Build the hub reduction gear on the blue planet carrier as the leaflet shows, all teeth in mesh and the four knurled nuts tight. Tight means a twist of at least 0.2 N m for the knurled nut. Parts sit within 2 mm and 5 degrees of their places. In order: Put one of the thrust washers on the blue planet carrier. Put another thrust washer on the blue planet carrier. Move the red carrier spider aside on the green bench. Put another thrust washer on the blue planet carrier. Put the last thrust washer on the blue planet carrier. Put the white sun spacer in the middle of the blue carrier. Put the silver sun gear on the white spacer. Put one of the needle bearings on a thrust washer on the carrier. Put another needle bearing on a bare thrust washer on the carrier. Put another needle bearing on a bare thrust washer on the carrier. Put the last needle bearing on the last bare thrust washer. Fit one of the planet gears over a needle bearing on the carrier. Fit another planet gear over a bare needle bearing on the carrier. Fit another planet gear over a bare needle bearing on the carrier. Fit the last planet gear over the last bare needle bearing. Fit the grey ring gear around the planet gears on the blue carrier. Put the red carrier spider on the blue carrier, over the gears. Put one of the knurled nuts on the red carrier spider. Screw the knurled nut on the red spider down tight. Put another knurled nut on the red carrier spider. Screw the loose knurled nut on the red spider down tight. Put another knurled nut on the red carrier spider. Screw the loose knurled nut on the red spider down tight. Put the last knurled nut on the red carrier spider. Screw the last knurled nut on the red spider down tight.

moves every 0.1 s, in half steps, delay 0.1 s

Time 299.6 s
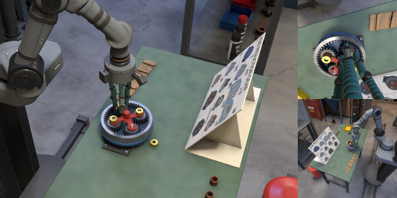C544 R488763512500600500486500599033e443652505

R502500500500492500500
R502500500500452500500
R502500500500408500500
R500500500500388500500
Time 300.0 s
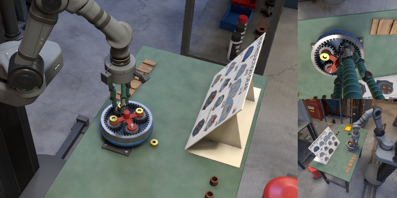C544 R488763512500600500462500593033e443652505

R500498500500386500500
R500498500500384500500
R500500500500384500500
R502500500500384500500
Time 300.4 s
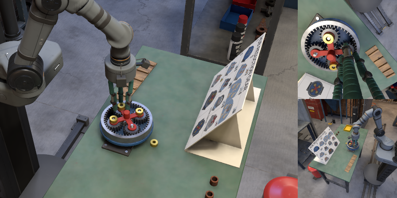C544 R488763512500600500402500521033e443652505

R502500500500384500500e496506496
R500500500500384500500
R498500498500386500500
R500500500500386500500
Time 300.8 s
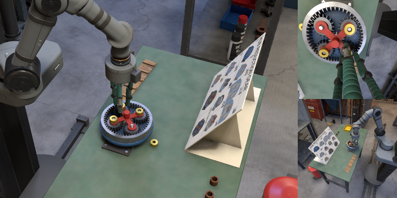C544 R488763512500600500415500448033e443653504

R502502500500394500485
R500500500502432500500
R500500498
hold
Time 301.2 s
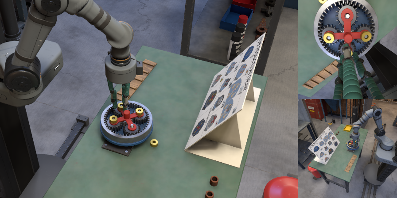C544 R488763512500600500461500408026e443653504

hold
hold
R500500498498506500500
R500500500500532500500
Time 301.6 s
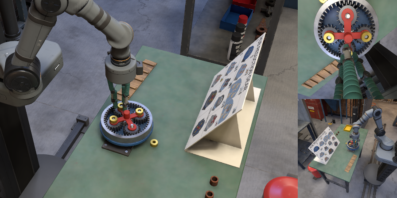C544 R488763512500600501460500408025e443653504

R500500500500558500504
R500500500500572500500
R500500500500576500500
R500500500500576500500
